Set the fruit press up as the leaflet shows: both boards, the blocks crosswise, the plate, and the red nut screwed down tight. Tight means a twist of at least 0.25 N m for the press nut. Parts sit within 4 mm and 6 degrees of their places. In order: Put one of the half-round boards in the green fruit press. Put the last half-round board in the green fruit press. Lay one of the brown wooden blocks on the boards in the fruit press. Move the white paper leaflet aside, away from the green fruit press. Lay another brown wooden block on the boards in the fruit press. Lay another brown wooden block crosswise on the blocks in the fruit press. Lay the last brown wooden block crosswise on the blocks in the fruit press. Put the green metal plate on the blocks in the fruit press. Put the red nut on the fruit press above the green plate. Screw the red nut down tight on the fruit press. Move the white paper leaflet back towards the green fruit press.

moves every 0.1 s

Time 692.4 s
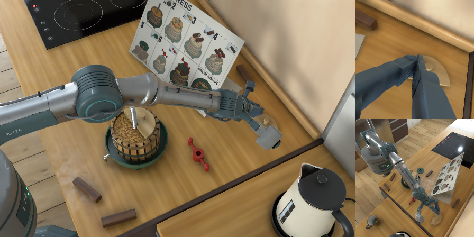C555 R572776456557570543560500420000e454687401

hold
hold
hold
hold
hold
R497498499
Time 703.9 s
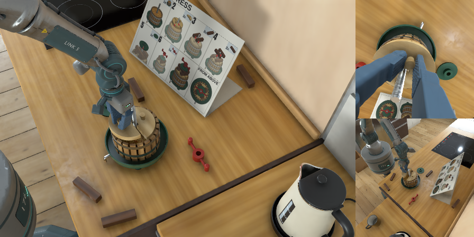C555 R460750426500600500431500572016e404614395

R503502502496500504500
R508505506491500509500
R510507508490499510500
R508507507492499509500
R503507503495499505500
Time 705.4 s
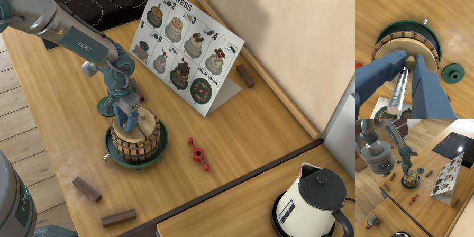C555 R463756428501600498431503573016e411619400

R497493497507500492500
hold
hold
hold
R499501499501501499500
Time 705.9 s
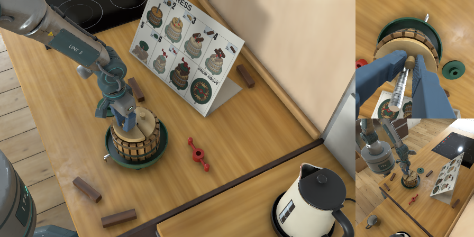C555 R463755428506600502431503573016e407616398

R499504499502501498500
R499505499502500498500
R500505499
hold
R499500499
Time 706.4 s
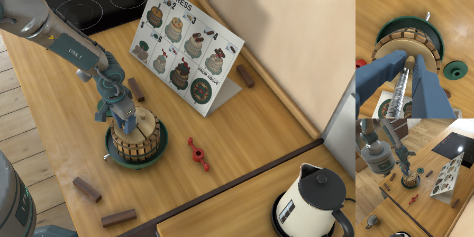C555 R463758428508600504432503573016e408617398

hold
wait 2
R499499499500500500514
R499499499500500500510
hold
hold
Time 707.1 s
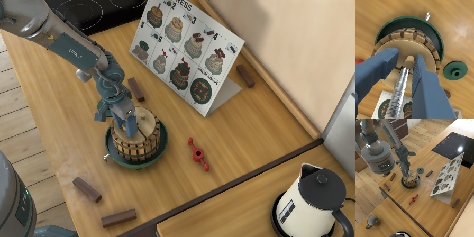C555 R463758428508600504432503573027e408617398

hold
R499496500
R498491501
R497484500
R496479500
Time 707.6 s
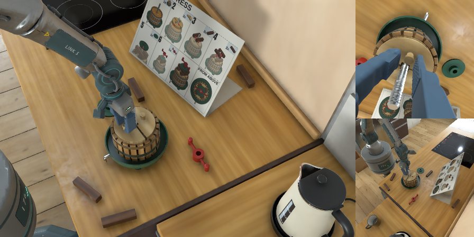C555 R462753428508600504432503573026e406615397

R493478501500498500500
R488481504500493500500
R475495512499484501500
R464509523497476501500
R467515536497470501500
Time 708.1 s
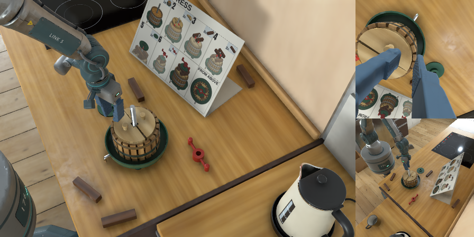C555 R451751436507600503414504551026e399612398

R477514545497468501520
R489512552498467502500
R497511557498467502500
R503512558499470502500
R507515557499473502500
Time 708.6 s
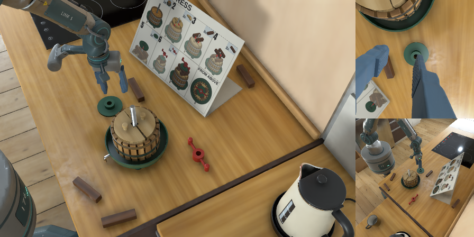C555 R448758465503600501400503495046e402621416

R511519555500477502500
R513522553500480501500
R515523549500483501500
R516523545501485501500
R514519536501489500500
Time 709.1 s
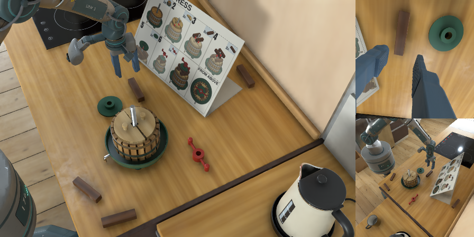C555 R455771492500600499408499461046e409642435

R510513526501492500500
R505506513
R502501503
hold
hold
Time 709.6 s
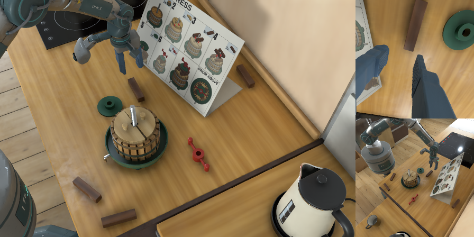C555 R457773497500600500410500457046e411649439

R500511498
R500523497
R500527497
R501523498
R501518499
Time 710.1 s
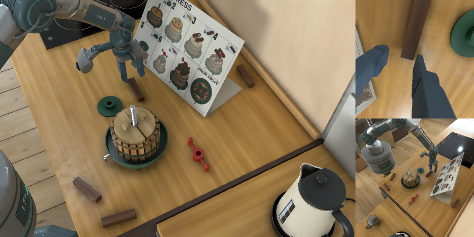C555 R458785497500600499410499457046e414655442

R501512500501500499500
R501507499
R500503499
hold
hold
R499498499500500500460
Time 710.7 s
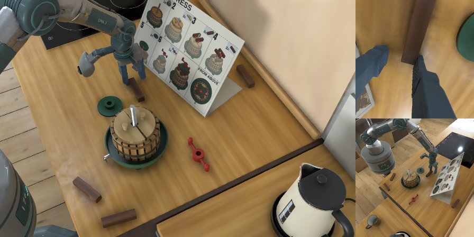C555 R458788497500600500410500457046e415658443

R499498499500500500460
R500498499500500500460
R500499498500500500460
R499499498500500500477
hold
R499498499
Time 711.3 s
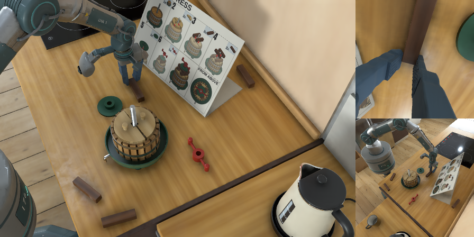C555 R458788497500600500410500457023e415658443

R499492499
R499486499
R499478498
R499476498
R500483499
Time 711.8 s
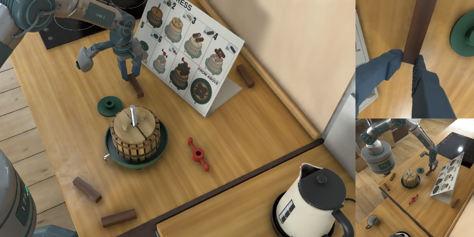C555 R458781497500600500410500457022e413653441

hold
hold
hold
R507478484500506500500
R514459469500513500500
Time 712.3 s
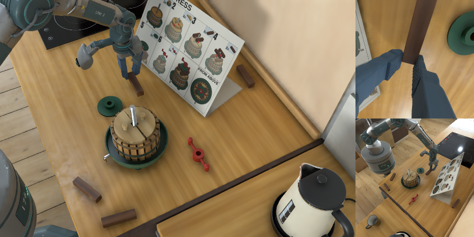C555 R459777495500600500408500460022e413650439

R518449462501515500500
R517451462500515500500
R517451464499515500500
R518452464499516500500
R518452464499515500500
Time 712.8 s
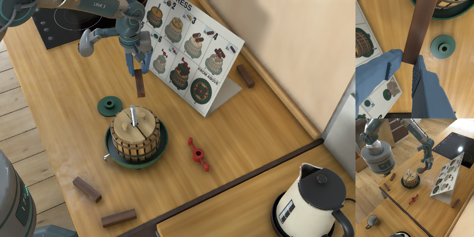C555 R469751476501600501401501488022e412632421

R518452463499515500500
R517452462499514500500
R517454461499514501500
R518455459499513501500
R519458459500513500500
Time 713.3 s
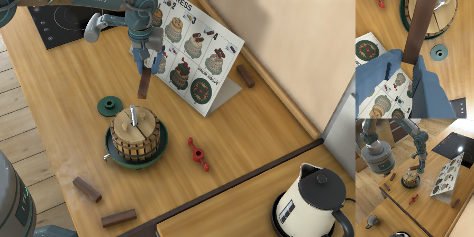C555 R479727456500600501401500514022e409621406

R517467461500513499500
R514478464499514500500
R510495469499517500500
R506511474499520500500
R502530481499523500500
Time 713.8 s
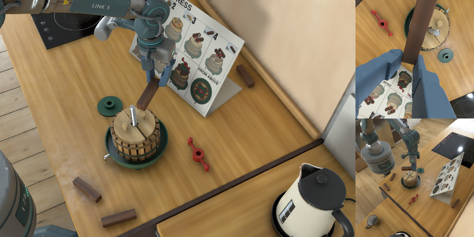C555 R486720438500600501410500543022e409617397

R499543486500525500500
R496550490500526500500
R495549491500525499500
R495541493500520499500
R496530495500514499500
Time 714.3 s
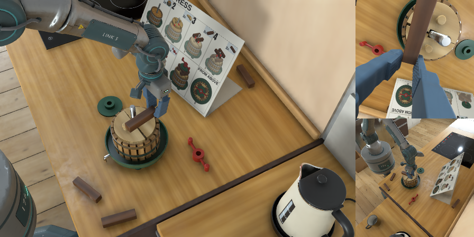C555 R485745433500600500438500578022e417623399

R498515497500508500500
R499504498
hold
hold
R499503502500501499500
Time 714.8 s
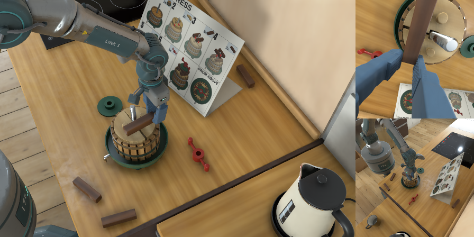C555 R485749432500600500443500582022e418625400

R499508504
R498512504
R498512501
R497509500
R496505499
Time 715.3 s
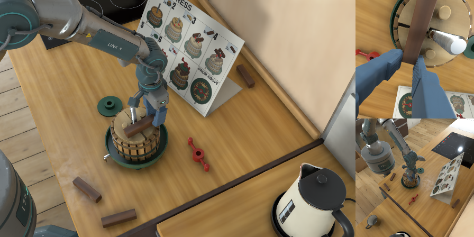C555 R485755434500600500444500583022e421627402

R497504499
R498504499
hold
R499500499
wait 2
R499499499500500500514
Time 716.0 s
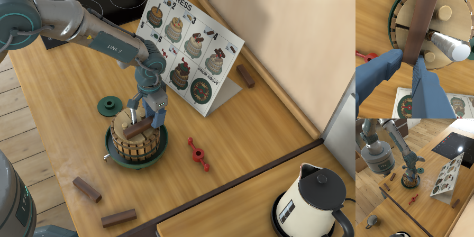C555 R484757434500600500444500583022e421628402

R499499499500500500510
hold
hold
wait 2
R499497500
R499493500
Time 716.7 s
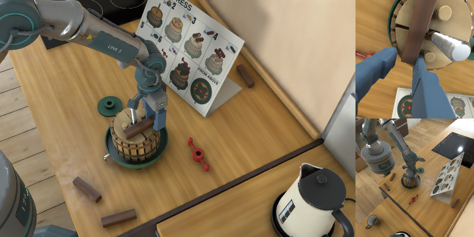C555 R484757434500600500444500583033e421628402

R498487500
R498481500
R499475499
R499471499
R499466499
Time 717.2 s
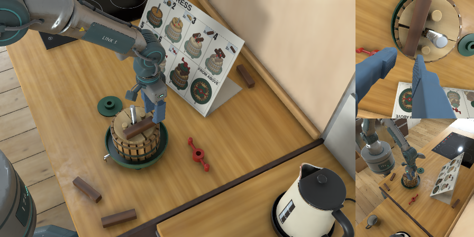C555 R484747435501600500444500583033e416623400

R499461499
R499461499
R500468499
R500480499
hold
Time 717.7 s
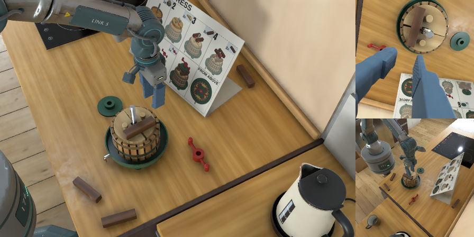C555 R484730435501600500444500583033e410618397

R499498499
hold
hold
B500503500
B498510500
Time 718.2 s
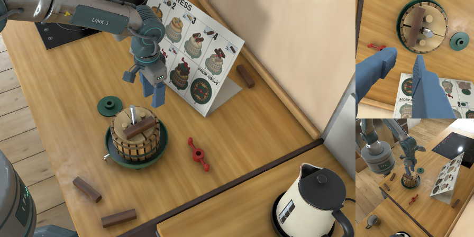C555 R484730435500600500444500583033e410618397

B495520500
B493530500
B491540500
B489548500
B488555501
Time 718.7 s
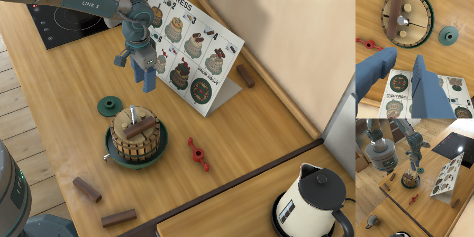C555 R476730451500600500444500583033e402617413

B487561501
B485564500
B485566500
B485566501
B485565501
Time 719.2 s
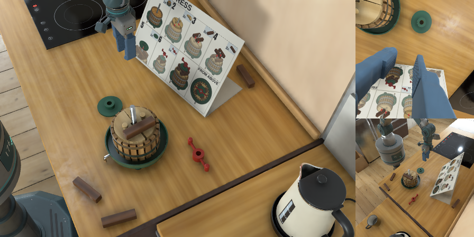C555 R460730483500600500444500583033e386618444

B486561500
B488556500
B489549500
B491541500
B493531500
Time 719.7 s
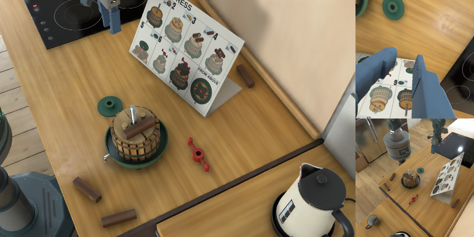C555 R447730509500600500444500583033e374618470

B495521500
B498510500
hold
hold
hold
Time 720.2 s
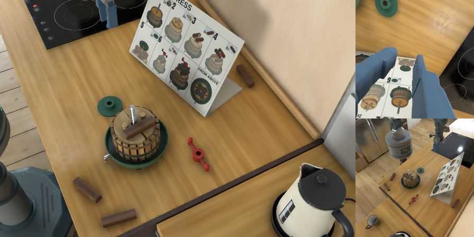C555 R445730513500600500444500583033e371618475

hold
hold
hold
hold
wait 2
R499498499e501504500
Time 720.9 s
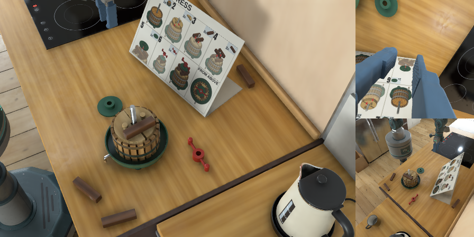C555 R445730514500600500444500583033e371618476

Re500506500
Re499508499
Re499508499
Re498510499
Re498511499
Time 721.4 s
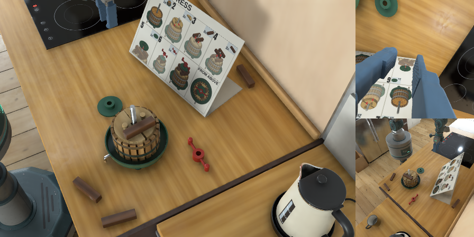C555 R445730514500600500444500583033e369621475

R499498499e497513498
Re497514498
Re497516498
Re497517498
Re497518498
